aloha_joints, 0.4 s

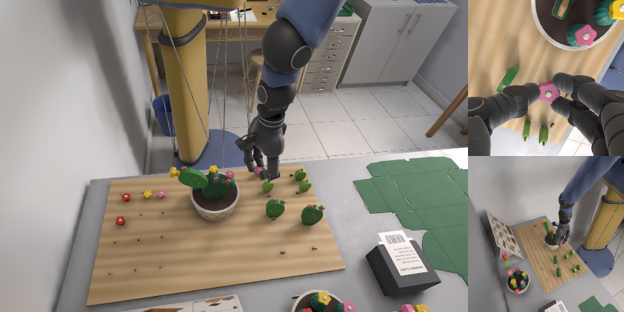R joints 118 28 136 121 28 -2 1, 377 -666 179, -2 2 -100, -68 73 3, 12, tips 0 -18 175, 15 17 178, -15 17 178. Torso joints 894. Base. Camera 411 -1126 740, -15 65 -75, 96 28 4
[2.052, 0.493, 2.371, 2.107, 0.480, -0.027, 0.012, 0.08, 0.000, -0.018, 0.175, 0.015, 0.017, 0.178, -0.015, 0.017, 0.178, 0.894, 0.000, 0.000, 0.000]

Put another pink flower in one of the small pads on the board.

[1.925, 0.447, 2.521, 2.065, 0.450, -0.099, 0.129, 0.00, 0.000, 0.000, 0.167, 0.015, 0.000, 0.171, -0.015, 0.001, 0.172, 0.893, 0.000, 0.000, 0.000]
